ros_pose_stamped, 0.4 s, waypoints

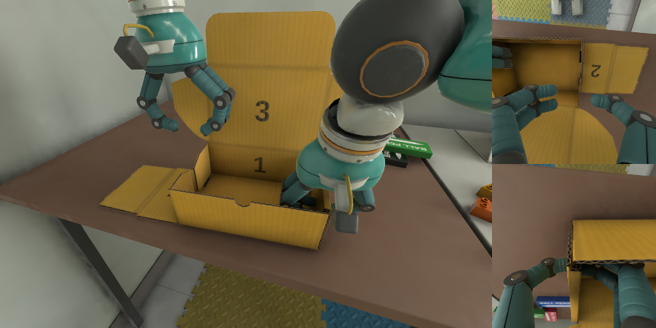R 439 -36 808, 28 1 -96, -5 100 -1, 4, tips 0 -11 128, 12 11 131, -12 10 131. L 463 168 910, 3 -10 -99, 3 99 -10, 44, tips 0 31 130, 12 -30 131, -12 -30 131. Base. Head 13 34. Camera 194 20 1048, 81 19 -56, 23 -97 0
right_pose: {position: {x: 0.4389, y: -0.0360, z: 0.8083}, orientation: {x: -0.024, y: 0.990, z: -0.001, w: 0.139}}
right_gripper: {position: 0.0045}
right_thumb: {thumb_x: 0.0000, thumb_y: -0.0112, thumb_z: 0.1279}
right_index: {index_x: 0.0115, index_y: 0.0110, index_z: 0.1308}
right_middle: {middle_x: -0.0115, middle_y: 0.0097, middle_z: 0.1313}
left_pose: {position: {x: 0.4633, y: 0.1675, z: 0.9103}, orientation: {x: 0.012, y: 0.999, z: -0.050, w: 0.014}}
left_gripper: {position: 0.0439}
left_thumb: {thumb_x: 0.0000, thumb_y: 0.0310, thumb_z: 0.1295}
left_index: {index_x: 0.0115, index_y: -0.0300, index_z: 0.1306}
left_middle: {middle_x: -0.0115, middle_y: -0.0300, middle_z: 0.1310}
base: {forward: 0.0000, left: 0.0000, turn_left: 0.000}
head: {pan: 0.228, tilt: 0.592}

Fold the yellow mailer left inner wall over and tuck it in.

right_pose: {position: {x: 0.4387, y: -0.0364, z: 0.8078}, orientation: {x: -0.024, y: 0.990, z: -0.001, w: 0.139}}
right_gripper: {position: 0.0000}
right_thumb: {thumb_x: 0.0000, thumb_y: -0.0013, thumb_z: 0.1227}
right_index: {index_x: 0.0115, index_y: 0.0049, index_z: 0.1276}
right_middle: {middle_x: -0.0115, middle_y: -0.0034, middle_z: 0.1231}
left_pose: {position: {x: 0.4449, y: 0.2592, z: 0.8863}, orientation: {x: -0.011, y: 0.999, z: -0.052, w: 0.001}}
left_gripper: {position: 0.0442}
left_thumb: {thumb_x: 0.0000, thumb_y: 0.0314, thumb_z: 0.1302}
left_index: {index_x: 0.0115, index_y: -0.0302, index_z: 0.1305}
left_middle: {middle_x: -0.0115, middle_y: -0.0304, middle_z: 0.1311}
base: {forward: 0.0001, left: -0.0001, turn_left: 0.000}
